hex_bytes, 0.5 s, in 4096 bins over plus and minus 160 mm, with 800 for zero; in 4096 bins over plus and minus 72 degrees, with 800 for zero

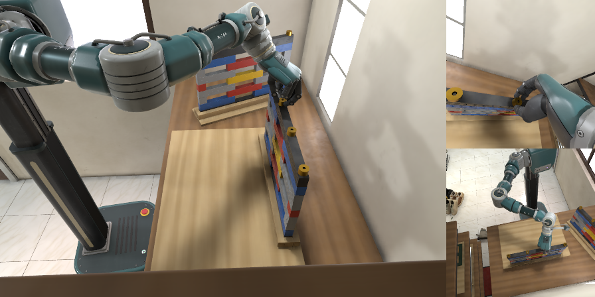R 151 445 648, 1 100 0, 93 -1 -36, 12, tips 13 34 124, 26 60 125, 7 60 125, -10 43 56, -22 41 51. Base. Camera 743, -1 70 72, 100 2 0

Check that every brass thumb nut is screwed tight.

7FA7FE7FF801800806FFF80C7FE7F580580E80A80280E80C8008008008008008008008007FF
